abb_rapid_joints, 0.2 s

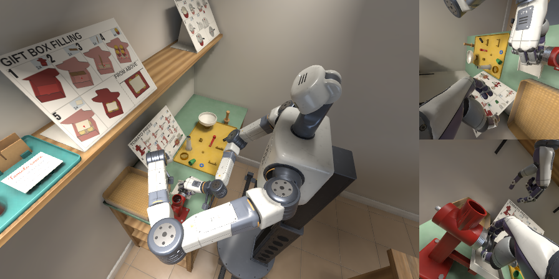R joints 39 3 -95 92 -24 -91 94, 460 106 934, 44 -2 -90, 90 2 44, 26, tips 15 26 124, 24 68 125, 6 67 125, -10 40 59, -22 40 54. L joints 77 42 -88 97 86 -46 -71, 599 101 1089, 59 0 -81, 30 93 23, 44, tips 15 -17 124, 23 -76 126, 6 -77 125, -10 -40 66, -21 -39 59. Torso joints 869. Base. Camera 198 572 1891, 21 -67 -72, -93 -36 6
T_ROB_R: MoveAbsJ [38.9,3.5,-94.6,91.8,-24.2,-90.5,93.5], vmax, fine, tool0;
T_ROB_R: g_MoveTo 26.4;
T_ROB_R: Set_thumb [14.8,26.1,123.8];
T_ROB_R: Set_index [23.8,68.2,125.0];
T_ROB_R: Set_middle [6.1,66.8,125.0];
T_ROB_R: Set_ring [-10.0,40.1,59.0];
T_ROB_R: Set_little [-21.5,40.3,53.6];
T_ROB_L: MoveAbsJ [77.3,42.5,-87.9,97.1,86.3,-46.5,-71.1], vmax, fine, tool0;
T_ROB_L: g_MoveTo 44.4;
T_ROB_L: Set_thumb [14.6,-17.3,124.3];
T_ROB_L: Set_index [23.5,-76.4,125.7];
T_ROB_L: Set_middle [5.8,-77.0,125.2];
T_ROB_L: Set_ring [-9.7,-40.1,66.0];
T_ROB_L: Set_little [-21.2,-38.8,59.3];
Set_torso [868.8];
Set_base [0.0,0.0,0.0];

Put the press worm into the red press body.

T_ROB_R: MoveAbsJ [38.7,2.3,-94.5,90.6,-24.3,-90.4,93.4], vmax, fine, tool0;
T_ROB_R: g_MoveTo 11.7;
T_ROB_R: Set_thumb [17.4,52.6,114.8];
T_ROB_R: Set_index [21.6,54.7,121.2];
T_ROB_R: Set_middle [5.6,53.2,119.9];
T_ROB_R: Set_ring [-10.0,41.0,57.3];
T_ROB_R: Set_little [-21.4,41.0,52.6];
T_ROB_L: MoveAbsJ [77.2,42.6,-87.9,97.1,86.4,-46.5,-71.1], vmax, fine, tool0;
T_ROB_L: g_MoveTo 44.6;
T_ROB_L: Set_thumb [14.7,-16.6,124.2];
T_ROB_L: Set_index [23.4,-76.8,125.3];
T_ROB_L: Set_middle [5.8,-77.6,125.2];
T_ROB_L: Set_ring [-9.8,-40.2,65.7];
T_ROB_L: Set_little [-21.0,-38.9,59.0];
Set_base [0.0,0.2,0.0];
